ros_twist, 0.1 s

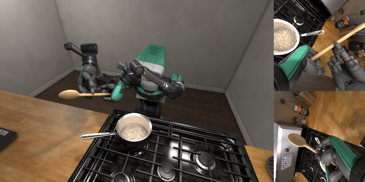R 717 -151 298, 61 74 -28, 31 -55 -78, 7, tips 16 38 124, 24 60 125, 7 59 125, -10 42 56, -22 42 51. L 653 -158 238, 4 -94 -33, -66 -28 69, 0, tips 15 -18 124, 19 -29 89, 5 -30 78, -8 -25 74, -18 -27 75. Camera 1096 149 627, -79 -22 -58, -27 96 1

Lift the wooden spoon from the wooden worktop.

right_twist: {linear: {x: 0.000, y: 0.000, z: 0.000}, angular: {x: 0.00, y: 0.00, z: 0.00}}
right_gripper: {position: 0.000}
right_thumb: {thumb_x: 0.000, thumb_y: -0.050, thumb_z: 0.020}
right_index: {index_x: 0.010, index_y: 0.020, index_z: 0.000}
right_middle: {middle_x: 0.010, middle_y: 0.030, middle_z: 0.010}
right_ring: {ring_x: 0.000, ring_y: 0.000, ring_z: 0.000}
right_little: {little_x: 0.000, little_y: 0.000, little_z: 0.000}
left_twist: {linear: {x: 0.000, y: 0.000, z: 0.000}, angular: {x: 0.00, y: 0.00, z: 0.00}}
left_gripper: {position: 0.000}
left_thumb: {thumb_x: 0.000, thumb_y: 0.000, thumb_z: 0.000}
left_index: {index_x: 0.000, index_y: 0.000, index_z: -0.011}
left_middle: {middle_x: 0.000, middle_y: 0.000, middle_z: 0.000}
left_ring: {ring_x: 0.008, ring_y: -0.003, ring_z: -0.010}
left_little: {little_x: -0.003, little_y: -0.004, little_z: -0.019}
